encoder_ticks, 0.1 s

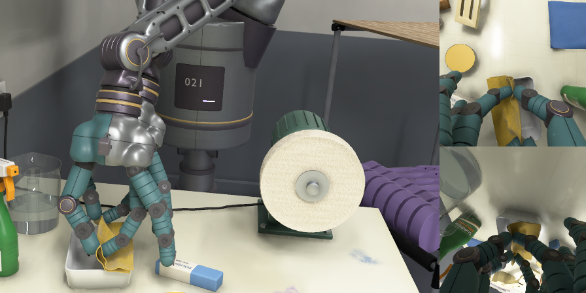R joints -28 70 -32 92 -65 7 -26, 861 -125 892, 46 -17 -87, -20 94 -29, 0, tips 0 -16 232, 37 124 232, 0 10 235, -37 124 232. L joints -4 88 29 45 -72 48 141, 977 -101 884, 35 -3 -94, 5 -100 6, 0, tips 0 16 231, 37 -124 232, 0 -12 234, -37 -125 232. Torso joints 235. Camera 1904 126 1406, -95 -3 -33, -5 100 8
1727,2844,1680,3094,1306,2127,1754,0,0,-16,232,37,124,232,0,10,235,-37,124,232,2006,3046,2382,2563,1229,2599,3653,0,0,16,231,37,-124,232,0,-12,234,-37,-125,232,235

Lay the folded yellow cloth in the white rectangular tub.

1731,2855,1661,3090,1302,2105,1760,0,0,7,221,37,124,232,0,-25,216,-37,125,232,1989,3070,2380,2526,1233,2599,3648,0,0,-6,221,37,-124,232,0,21,217,-37,-125,231,235
